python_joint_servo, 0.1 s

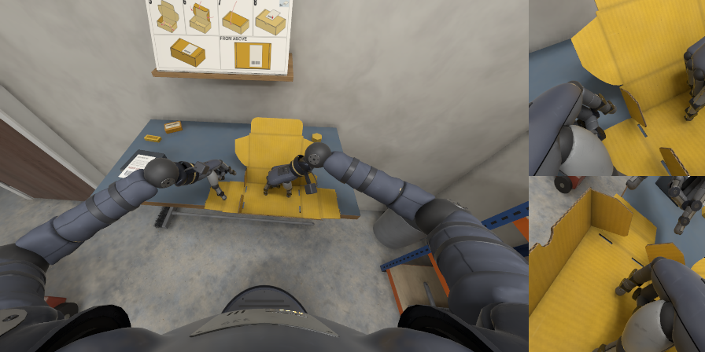R joints 51 35 -66 98 78 -62 -32, 482 -46 872, -1 0 -100, 11 99 0, 47, tips 14 4 126, 15 87 127, 6 45 63, -10 43 56, -22 42 51. L joints 32 53 -46 120 51 -53 51, 484 122 932, -7 -46 -89, -98 21 -3, 61, tips 15 6 124, 16 -96 127, 6 -44 74, -10 -40 66, -22 -39 59. Torso joints 726. Base. Head 0 52. Camera 127 0 1431, 62 0 -79, 0 -100 0
right.servo_j([0.894, 0.602, -1.144, 1.713, 1.359, -1.083, -0.557])
right.gripper.move(0.047)
right.move_thumb(0.014, 0.004, 0.126)
right.move_index(0.015, 0.087, 0.127)
right.move_middle(0.006, 0.045, 0.063)
right.move_ring(-0.010, 0.043, 0.056)
right.move_little(-0.022, 0.042, 0.051)
left.servo_j([0.566, 0.920, -0.807, 2.101, 0.894, -0.931, 0.889])
left.gripper.move(0.061)
left.move_thumb(0.015, 0.006, 0.124)
left.move_index(0.016, -0.096, 0.127)
left.move_middle(0.006, -0.044, 0.074)
left.move_ring(-0.010, -0.040, 0.066)
left.move_little(-0.022, -0.039, 0.059)
torso.move(0.726)
base.move(0.000, 0.000, 0.000)
head.move(0.000, 0.906)

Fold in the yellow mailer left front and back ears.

right.servo_j([0.962, 0.616, -1.135, 1.767, 1.395, -1.132, -0.494])
right.move_thumb(0.015, 0.001, 0.125)
right.move_index(0.015, 0.092, 0.127)
right.move_middle(0.006, 0.044, 0.067)
right.move_ring(-0.010, 0.042, 0.059)
right.move_little(-0.021, 0.041, 0.054)
left.servo_j([0.636, 0.927, -0.833, 2.091, 1.017, -0.933, 0.714])
left.gripper.move(0.055)
left.move_thumb(0.015, 0.002, 0.125)
left.move_index(0.015, -0.097, 0.126)
left.move_middle(0.006, -0.044, 0.075)
left.move_little(-0.021, -0.039, 0.060)
torso.move(0.727)
head.move(0.001, 0.906)
